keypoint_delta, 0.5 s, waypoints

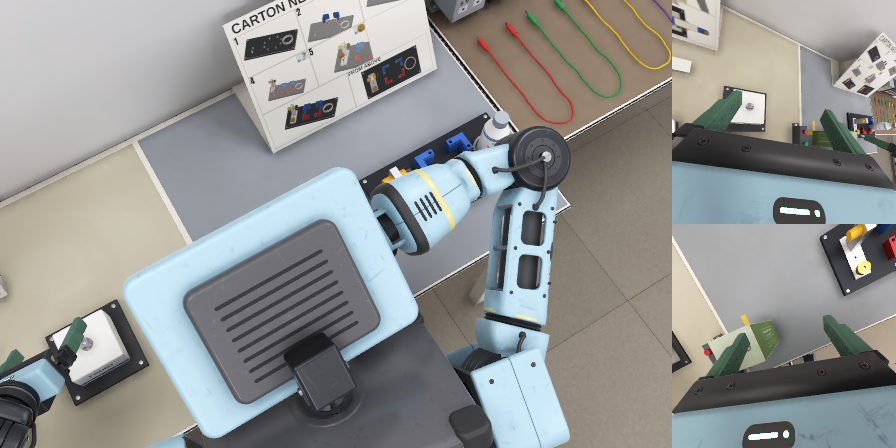R -7 1133 417, -13 92 36, 96 3 27, 104. L -436 1043 233, -3 64 77, 87 -36 33, 110. Base. Camera 1331, 0 93 38, 100 0 0

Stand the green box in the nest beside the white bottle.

R438506426483485508468479548 L500500500500500500500500500
